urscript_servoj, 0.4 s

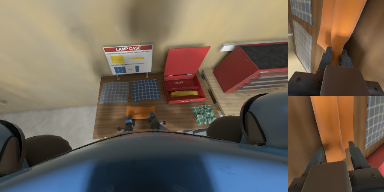R joints -46 -28 104 -31 -54 -30, 323 -101 44, 58 -1 -81, 81 -1 58, 62. L joints -51 -27 96 -47 -48 -13, 332 98 31, 71 0 -71, -71 0 -71, 24. Torso joints 833. Base. Head -6 63. Camera 92 -7 919, 45 -5 -89, -10 -99 0
servoj([-0.7965, -0.4831, 1.8084, -0.5445, -0.9457, -0.5234]) # right
rq_move(87) # right
servoj([-0.8939, -0.4716, 1.6776, -0.8278, -0.8447, -0.2198]) # left
rq_move(190) # left
set_torso([0.833])
set_base([0.000, 0.000, 0.0000])
set_head([-0.1016, 1.0978])

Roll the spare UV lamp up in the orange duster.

servoj([-0.8868, -0.4780, 1.6795, -0.8342, -0.8365, -0.2081]) # right
rq_move(124) # right
servoj([-0.8887, -0.4710, 1.6770, -0.8256, -0.8400, -0.2237]) # left
rq_move(210) # left
